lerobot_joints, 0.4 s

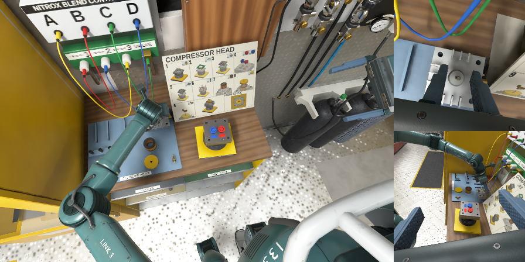R joints 28 64 4 110 -45 80 -63, 382 -243 395, 12 95 -29, 95 -2 31, 110. L joints 71 38 -80 79 -125 62 44, 638 220 87, 50 -2 -86, -4 -100 0, 33. Torso joints 483. Base. Camera 190 168 807, 41 -11 -91, -26 -97 0
{"right_j1.pos": 28.2, "right_j2.pos": 63.7, "right_j3.pos": 4.4, "right_j4.pos": 110.3, "right_j5.pos": -44.7, "right_j6.pos": 80.4, "right_j7.pos": -62.8, "right_grip.pos": 100, "left_j1.pos": 70.5, "left_j2.pos": 37.8, "left_j3.pos": -79.7, "left_j4.pos": 79.1, "left_j5.pos": -125.4, "left_j6.pos": 62.3, "left_j7.pos": 44.2, "left_grip.pos": 30, "t1.pos": 483.4, "forward.pos": 0.0, "left.pos": 0.0, "turn_left.pos": 0.0}

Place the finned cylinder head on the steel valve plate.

{"right_j1.pos": 28.2, "right_j2.pos": 63.7, "right_j3.pos": 4.4, "right_j4.pos": 110.3, "right_j5.pos": -44.7, "right_j6.pos": 80.4, "right_j7.pos": -62.8, "right_grip.pos": 100, "left_j1.pos": 67.9, "left_j2.pos": 36.7, "left_j3.pos": -80.4, "left_j4.pos": 76.8, "left_j5.pos": -127.3, "left_j6.pos": 59.1, "left_j7.pos": 44.5, "left_grip.pos": 30, "t1.pos": 483.4, "forward.pos": -0.2, "left.pos": 0.0, "turn_left.pos": 0.0}
